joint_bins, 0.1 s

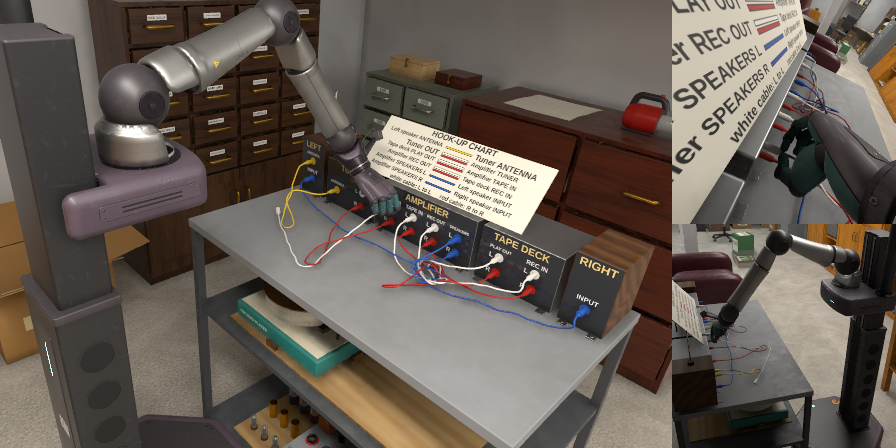R joints -5 72 -5 72 121 -41 -32, 666 -92 68, 28 -1 -96, -1 -100 0, 0, tips 17 36 106, 20 53 109, 6 43 70, -10 41 62, -21 40 56. Torso joints 820. Base. Camera -348 -902 697, 64 62 -46, 72 -69 6

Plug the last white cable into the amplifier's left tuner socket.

127 127 127 131 127 130 130 1 128 128 128 128 128 128 128 128 128 128 128 128 128 128 128 128 128 128 128
